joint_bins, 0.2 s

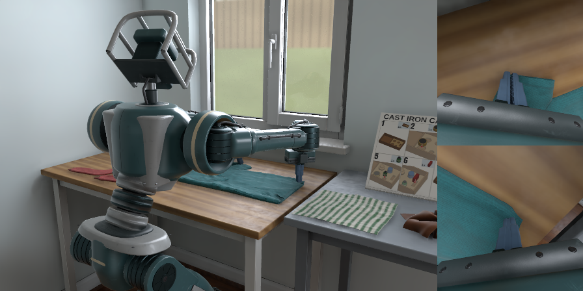R joints 87 30 -94 61 -90 84 -15, 593 -235 777, 0 0 -100, 71 -70 0, 0. L joints 87 14 -97 47 92 -62 4, 674 99 777, 29 -18 -94, -50 -87 1, 3. Torso joints 257. Base. Camera -810 -861 1291, 78 57 -24, 59 -81 -1

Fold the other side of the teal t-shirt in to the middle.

129 127 129 125 130 131 126 32 128 128 128 128 128 128 128 1 128 128 128 128
